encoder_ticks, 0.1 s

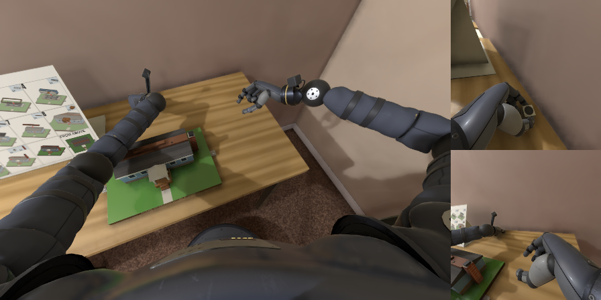R joints 57 60 -72 105 102 -22 20, 540 -123 950, -8 75 -66, 95 26 17, 17, tips 15 24 124, 15 69 126, 7 43 75, -10 40 66, -21 39 60. L joints 51 16 -54 50 -13 -68 150, 770 288 820, 77 0 -64, 0 -100 0, 10, tips 15 -29 124, 15 -65 125, 7 -44 71, -10 -40 63, -21 -40 56. Torso joints 683. Base. Camera 117 -9 1378, 51 -6 -86, -12 -99 0
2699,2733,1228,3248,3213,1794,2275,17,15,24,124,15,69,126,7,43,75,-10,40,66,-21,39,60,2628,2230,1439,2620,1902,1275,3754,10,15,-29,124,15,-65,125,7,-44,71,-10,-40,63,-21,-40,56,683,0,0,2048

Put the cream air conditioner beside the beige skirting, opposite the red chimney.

2699,2734,1228,3248,3213,1794,2275,17,16,24,124,15,69,126,6,44,74,-10,40,66,-21,39,60,2628,2230,1439,2620,1902,1275,3754,0,16,-43,120,17,-52,121,7,-44,68,-10,-40,60,-21,-40,54,683,0,0,2048
